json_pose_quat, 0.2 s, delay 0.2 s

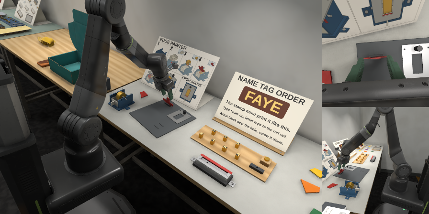R 561 79 70, 38 0 -93, 2 -100 0, 48. Camera -159 -689 714, 55 62 -57, 78 -62 7
{"arm": {"position": [0.561, 0.079, 0.070], "rotation": [0.001, -0.982, -0.008, -0.191], "gripper": 0.048}}

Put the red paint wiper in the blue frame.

{"arm": {"position": [0.561, 0.079, 0.045], "rotation": [0.000, -0.982, -0.003, -0.191]}}
